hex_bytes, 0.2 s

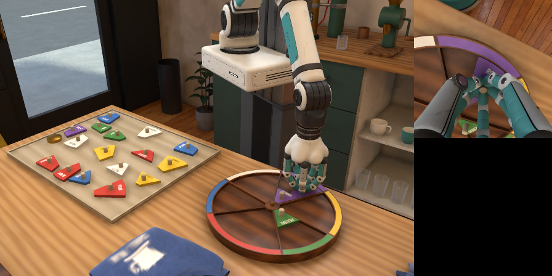R 237 593 835, 0 100 0, 33 0 -95, 11, tips 0 -13 147, 13 -4 147, 8 12 147, -8 12 147, -13 -4 147. Base. Camera 637, -1 47 88, 100 3 0

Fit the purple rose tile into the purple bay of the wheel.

800800800800800800EA98007DE7FB8207F37FB8178157F97E38197F97E07F37FB800800800
